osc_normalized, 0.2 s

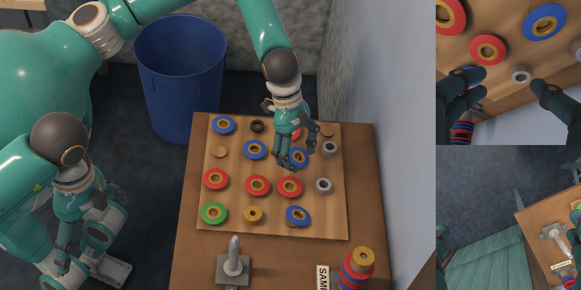R 393 -194 299, 0 0 -100, 0 100 0, 126, tips 0 -75 146, 12 74 147, -12 74 147. L 600 248 101, 36 -11 -93, 34 94 2, 47, tips 0 33 146, 12 -31 147, -12 -31 147. Base. Camera 768 -486 1089, -28 54 -79, 88 47 1

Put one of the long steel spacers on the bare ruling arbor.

[0.000, 0.000, 0.000, 0.000, 0.000, 0.000, -1.00, 0.000, 0.000, 0.000, 0.000, 0.000, 0.000, 0.000, 0.000, 0.000, 0.113, 0.004, -0.092, -0.044, -0.015, 0.205, 0.24, 0.000, 0.000, 0.000, 0.000, 0.000, 0.000, 0.000, 0.000, 0.000, 0.000, 0.000, 0.000]
